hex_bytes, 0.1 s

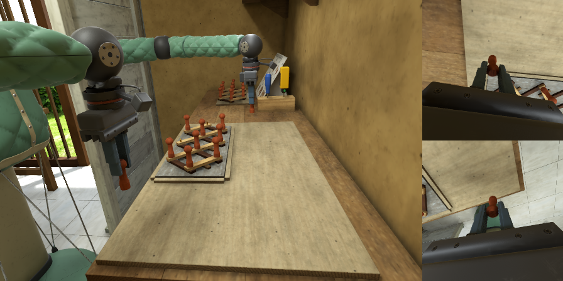R -195 220 445, 0 100 0, -24 0 -97, 23. L 150 246 1023, 1 100 0, -23 0 -97, 23. Camera 387, -3 37 93, 100 7 0

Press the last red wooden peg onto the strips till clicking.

7F16C77EA8008007FEFFF6DD83780B8008007FEFFF
